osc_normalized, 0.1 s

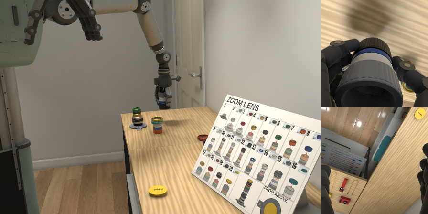R 515 45 1348, 0 0 -100, 0 100 0, 126, tips 0 -75 145, 23 74 147, 0 74 147, -23 74 147. L -46 797 970, -1 -1 -100, 96 -29 0, 52, tips 0 32 144, 23 -29 146, 0 -38 147, -23 -31 146. Base. Camera 1231 -270 1363, -75 61 -24, 64 77 -5

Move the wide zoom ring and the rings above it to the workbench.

[0.000, 0.000, 0.000, 0.000, 0.000, 0.000, -1.00, 0.000, 0.000, 0.000, 0.000, 0.000, 0.000, 0.000, 0.000, 0.000, 0.000, 0.000, 0.000, -0.001, 0.001, -0.081, 0.000, 0.000, 0.000, 0.41, 0.000, 0.000, 0.000, 0.000, 0.000, 0.000, 0.000, 0.000, 0.000, 0.000, 0.000, 0.000, 0.000, 0.000, 0.000]
